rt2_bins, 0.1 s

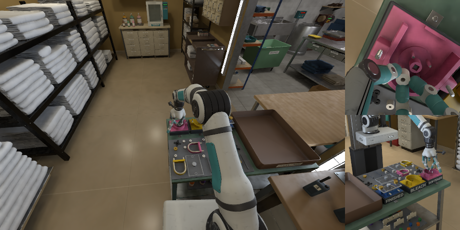R 694 136 942, 3 2 -100, -34 -94 -3, 14, tips 0 -15 147, 107 -35 133, 10 13 147, -8 11 147, -107 -35 135. Base. Camera 25 186 1673, 72 -2 -70, -2 -100 0

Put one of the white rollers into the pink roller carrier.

0 128 128 127 128 128 128 239 128 128 128 128 128 128 128 128 128 128 128 128 128 128 128 128 128 128
